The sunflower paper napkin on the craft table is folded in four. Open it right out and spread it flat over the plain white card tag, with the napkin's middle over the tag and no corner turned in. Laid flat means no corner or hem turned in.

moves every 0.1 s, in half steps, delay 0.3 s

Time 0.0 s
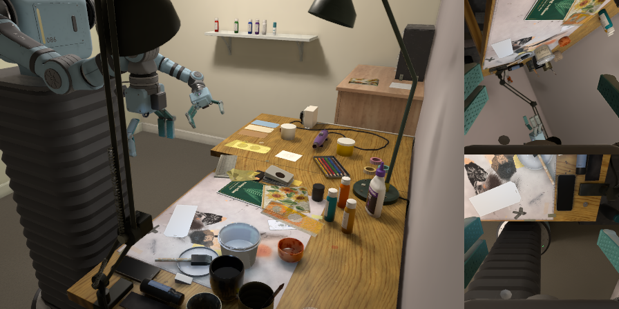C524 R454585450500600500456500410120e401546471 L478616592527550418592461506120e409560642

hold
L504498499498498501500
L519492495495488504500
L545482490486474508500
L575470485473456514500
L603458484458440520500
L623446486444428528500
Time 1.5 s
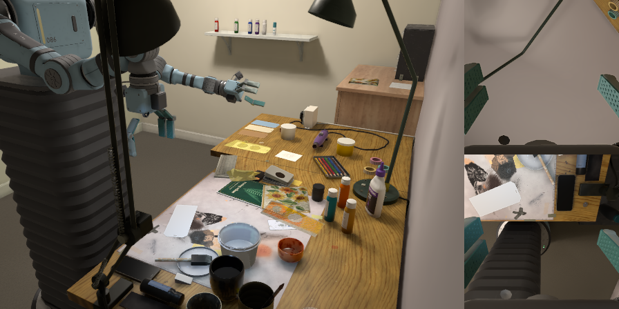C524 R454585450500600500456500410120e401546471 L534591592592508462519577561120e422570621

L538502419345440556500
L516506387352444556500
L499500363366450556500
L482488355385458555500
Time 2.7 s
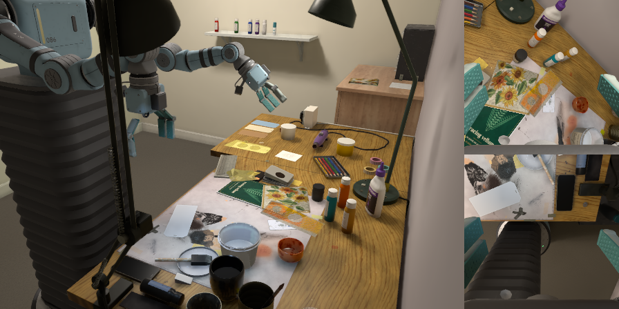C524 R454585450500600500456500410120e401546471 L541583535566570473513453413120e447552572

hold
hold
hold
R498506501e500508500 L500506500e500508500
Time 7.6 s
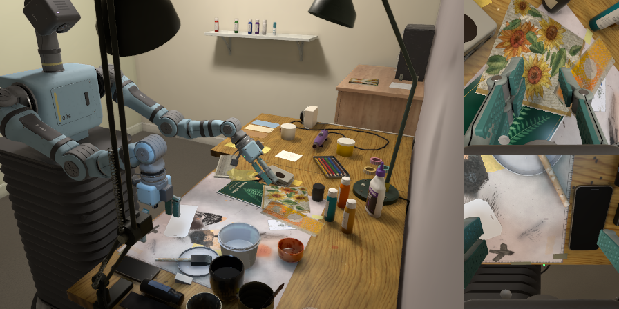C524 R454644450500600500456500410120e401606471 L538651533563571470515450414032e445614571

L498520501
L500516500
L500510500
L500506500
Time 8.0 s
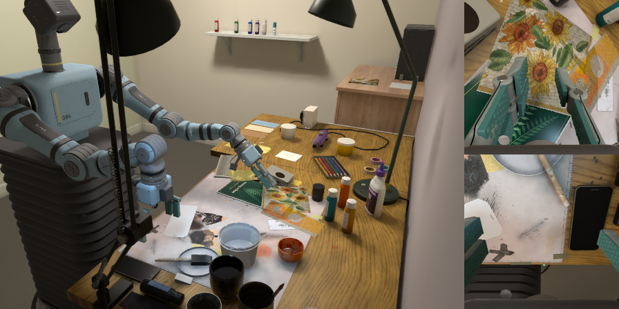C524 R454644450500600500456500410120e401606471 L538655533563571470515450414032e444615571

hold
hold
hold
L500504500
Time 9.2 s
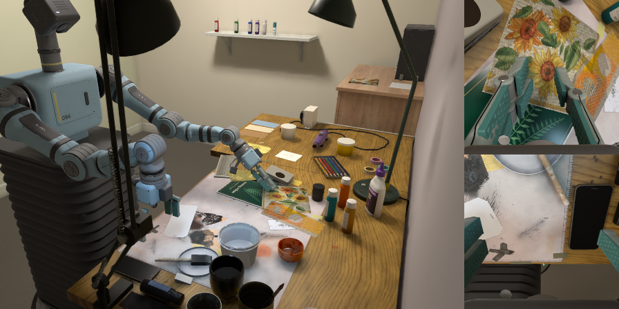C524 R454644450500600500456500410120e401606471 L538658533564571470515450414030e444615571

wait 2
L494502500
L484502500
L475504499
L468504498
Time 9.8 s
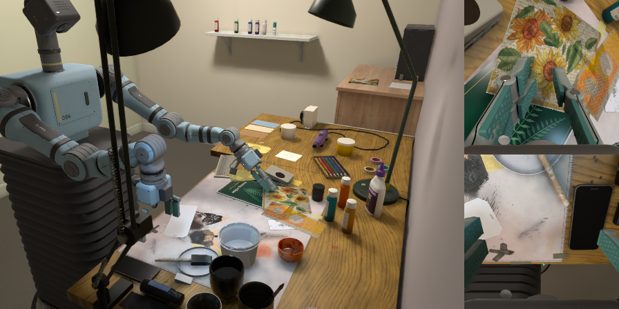C524 R454644450500600500456500410120e401606471 L538658533564571470515450414026e444615571

L466502499
L466502499
L472494497
L479486500501500502505
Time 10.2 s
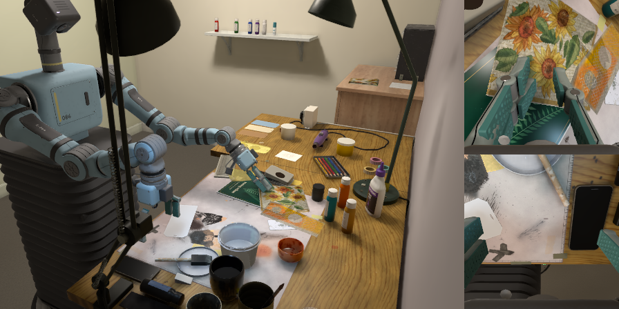C524 R454644450500600500456500410120e401606471 L533658533564571470515450414027e440621572

L489478505504498505500
L496476514507496509515
L497486526513494515500
L497498534518492520512
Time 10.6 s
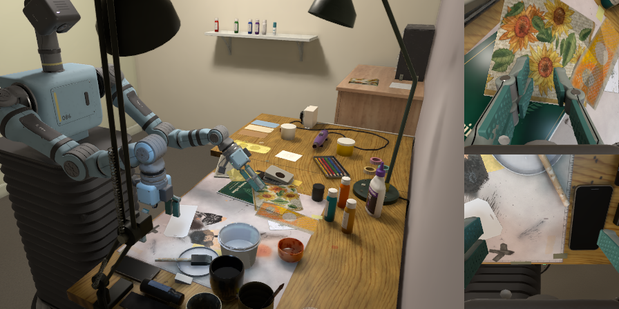C524 R454644450500600500456500410120e401606471 L527657533564571470515451414028e436626573

L497504540521490523500
L497506540521490523508
L497504534519490522500
L496502524514492515500
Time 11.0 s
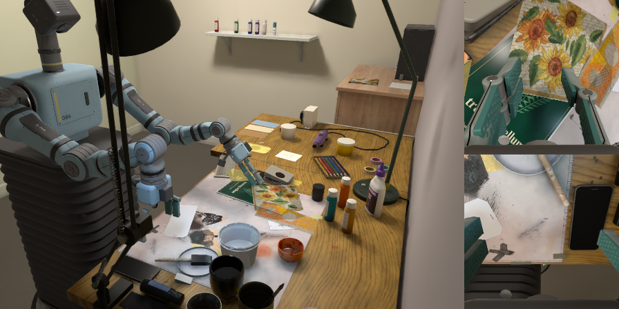C524 R454644450500600500456500410120e401606471 L526654538557579479523460411052e439622572

L497500513508496508500
hold
hold
hold
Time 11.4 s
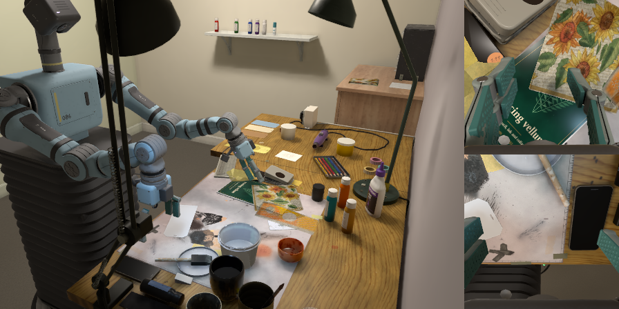C524 R454644450500600500456500410120e401606471 L525655545546589494534476409060e444615570

L499502498500498500500
L502506493501494502500
L506510490503490503500
L504512486503486503500
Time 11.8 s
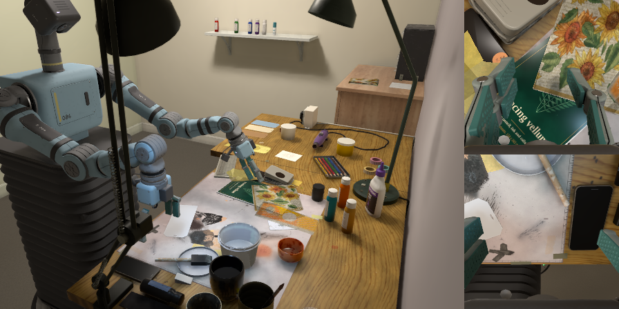C524 R454644450500600500456500410120e401606471 L525655546545589495535478409060e444614570

L503510489503488503500
L502506491501492502500
L504502491
L506500490
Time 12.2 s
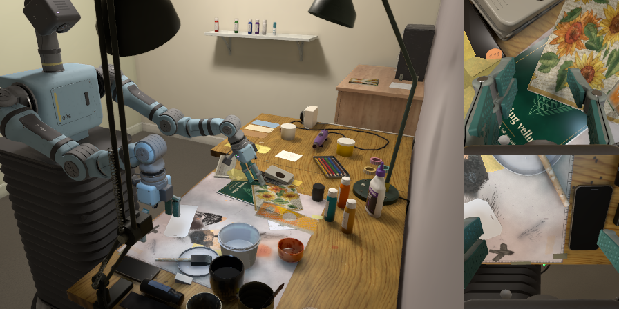C524 R454644450500600500456500410120e401606471 L526658543543590500543480412060e446610566

L507500490
L507500490
L504498493
L501496496
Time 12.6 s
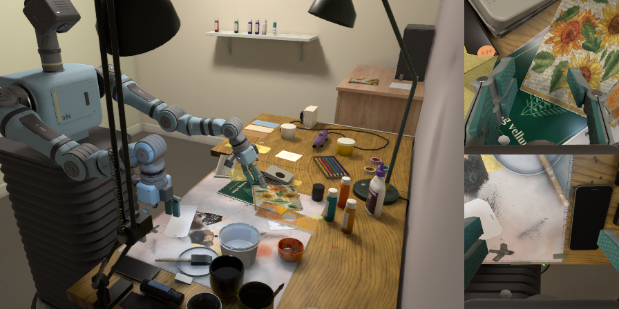C524 R454644450500600500456500410120e401606471 L527658541542591501545481413060e447605564

L499488498490504494500
L498480501480510489500
L497476503477512486500
L496478501477510486488
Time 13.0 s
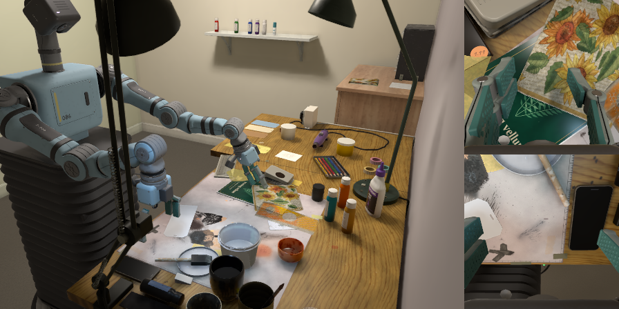C524 R454644450500600500456500410120e401606471 L528658540543590500544479413060e448602563

L496494501490506493500
L496510499502500501476
L496518499508496506500
L495518497510496506500
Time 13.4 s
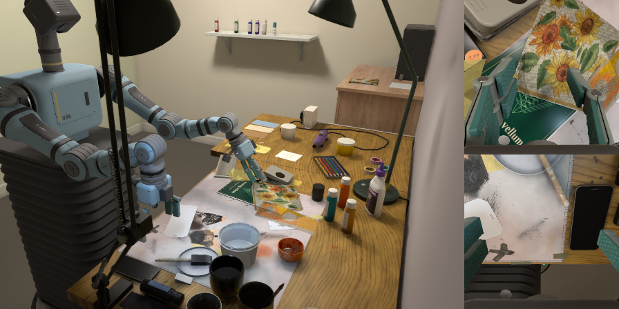C524 R454644450500600500456500410120e401606471 L527653540551585483535462414054e444616570

L497510497
L501502498
L501500498
hold
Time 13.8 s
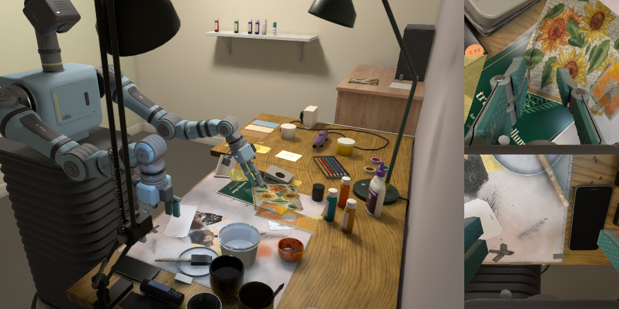C524 R454644450500600500456500410120e401606471 L527657540548587489538468413035e444615569

hold
hold
L495504505504496505500
L492508508509494510497
L490508509511494511500
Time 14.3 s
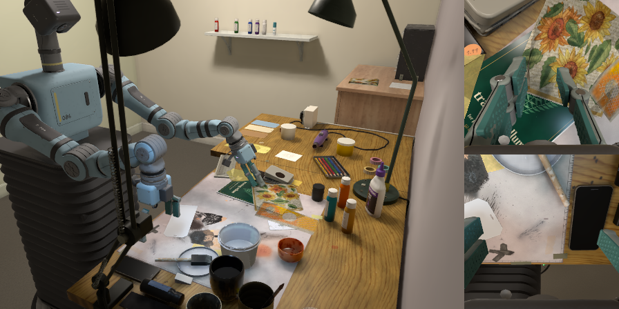C524 R454644450500600500456500410120e401606471 L527657539548587489538468413035e444614568

L490506509513494511500
L490506509513494511500
L490506509511494509500
L493504506506496507500
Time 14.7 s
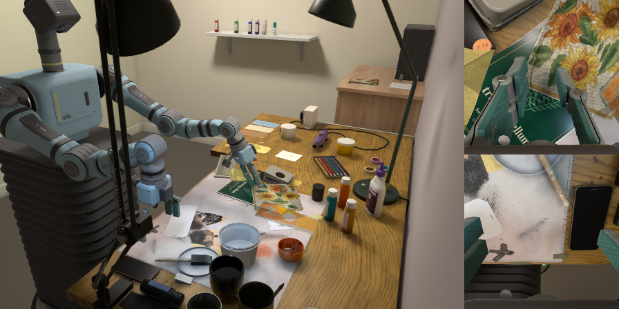C524 R454644450500600500456500410120e401606471 L525659541542591497543477413032e445611566

L497502503503500503497
hold
hold
hold
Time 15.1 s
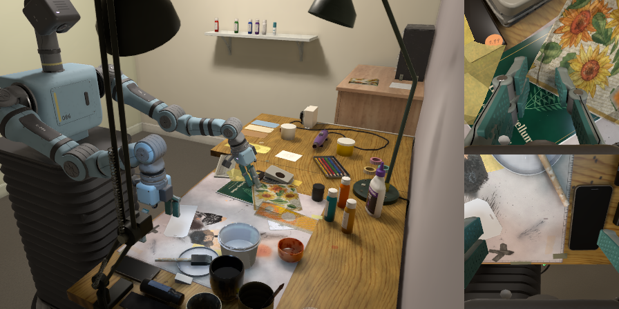C524 R454644450500600500456500410120e401606471 L524659542537593504547485413032e447605563

hold
L500502500499500498491
hold
hold
hold
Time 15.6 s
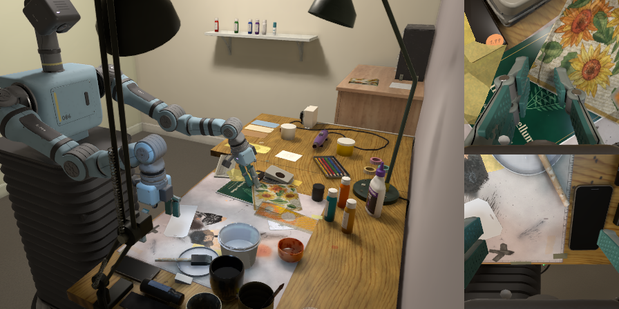C524 R454644450500600500456500410120e401606471 L524660542537593504547486413029e447605563

L500500500500500500490
L501502502
hold
hold
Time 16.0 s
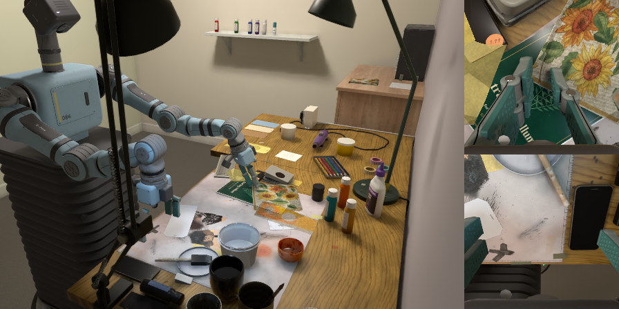C524 R454644450500600500456500410120e401606471 L524660542537593504547485413020e447606563

L500500500500500500490
hold
hold
hold
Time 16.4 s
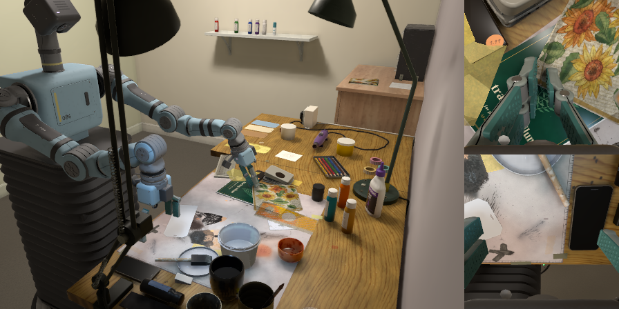C524 R454644450500600500456500410120e401606471 L524660543537593504547485413010e447606563

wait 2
L501498502
L502490499496500499500
L502480499491500498500
L504468499488500495500
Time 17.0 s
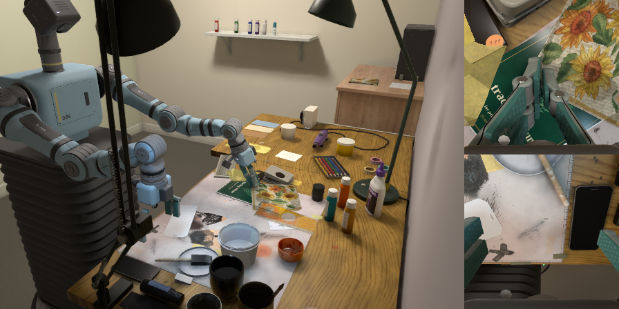C524 R454644450500600500456500410120e401606471 L524660543537593504547485413001e447606563

L506458498483500492500
L506456498481502493500
L505456496481502493500
L506462498486502494500
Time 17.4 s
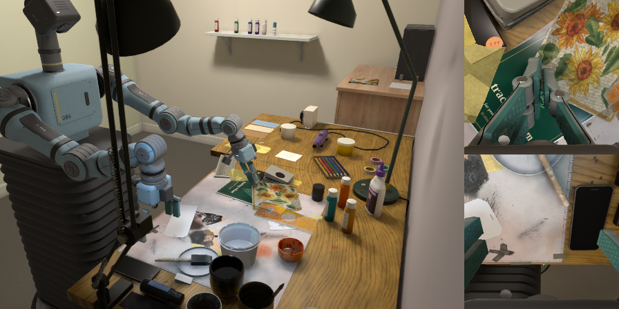C524 R454644450500600500456500410120e401606471 L525656542539592499547479414001e446608565

L504472499491502496500
L502486499
L502496499498500499500
hold
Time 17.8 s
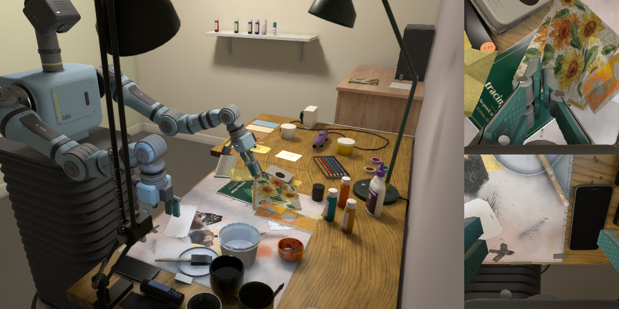C524 R454644450500600500456500410120e401606471 L526647542544589488544467417001e446612570

hold
hold
L501486496497500497500
L504470491495500489500
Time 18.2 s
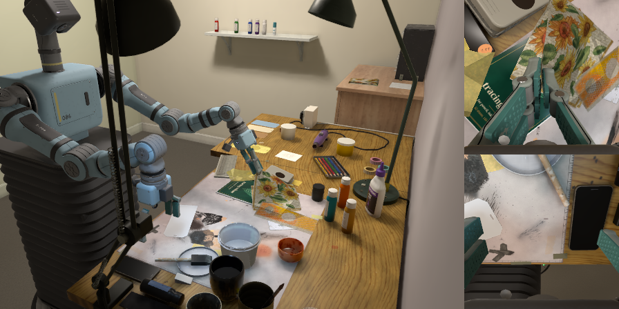C524 R454644450500600500456500410120e401606471 L526645542545588485544464417001e446611571

L506448484493500481500
L509434479489500476500
L507442481490500480500
L507458488494500485500
L505480495
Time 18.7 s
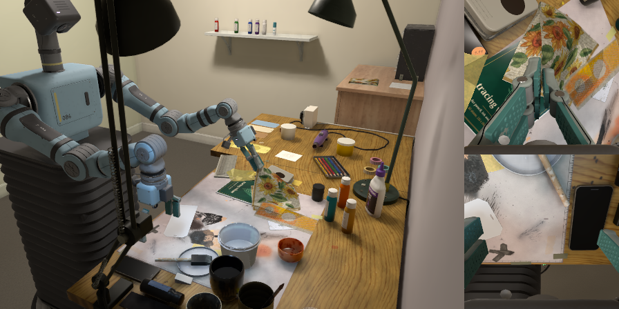C524 R454644450500600500456500410120e401606471 L527639540551584482541458419001e445613570

L501494498499500496500
hold
hold
hold
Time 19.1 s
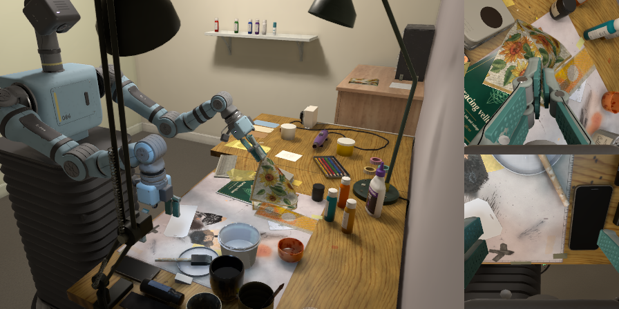C524 R454644450500600500456500410120e401606471 L528630537560577479536450421001e445614570

R500498500
R500492500e500492500 L500492500e501492502
R500482500e500482500 L500482500e501482502
R500472500e500472500 L500472500e501472502
R498464501e500466500 L498464501e501464502
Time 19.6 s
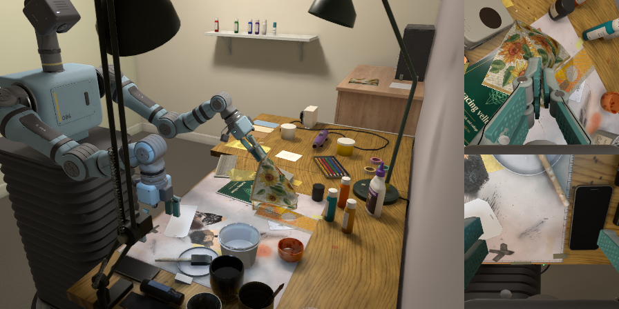C524 R454644450500600500456500410120e401606471 L528629537561577479535450421001e445614570

R498456501e500460500 L498456501e501458502
R500448500e502454499 L498448501e502454501
R500450500e502454499 L500452500e502454501
R500458500e500458500 L500458500e501456502
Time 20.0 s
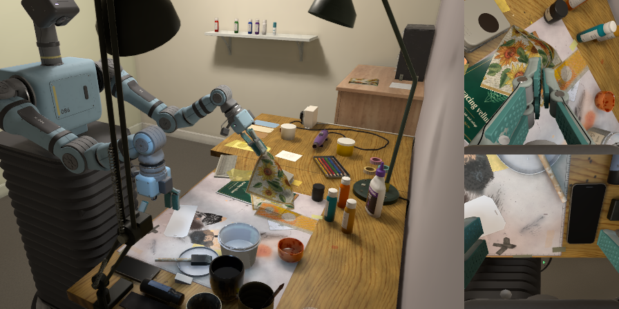C524 R454637450500600500456500410120e401601471 L528622537561577479535450421001e445609570

R500462500e500460500 L500460500e501458502
R500460500e500460500 L500458500e501460502
R498460501e500462500 L500460500e501460502
R498458501e500460500 L500460500e501460502
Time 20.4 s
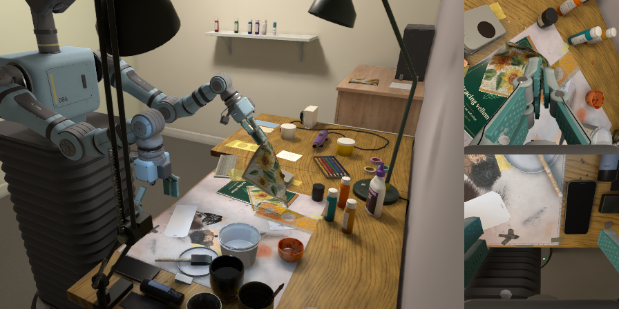C524 R454627450500600500456500410120e401591471 L528612537561577479535450421001e445599570

R500456500e500458500 L500456500e501458502
R500460500e500458500 L498458501e501460502
R500458500e500458500 L498458501e501458502
R500460500e500458500 L500460500e501458502
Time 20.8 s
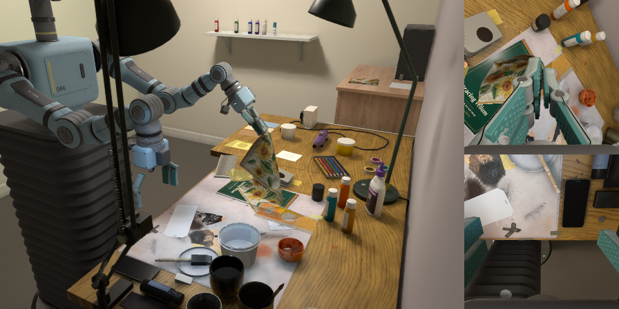C524 R454618450500600500456500410120e401582471 L528603537561577479535450421001e445590570

R500460500e500460500 L500460500e501458502
R498458501e500460500 L500458500e501458502
R498456501e500458500 L500458500e501458502
R500462500e500460500 L500460500e501460502
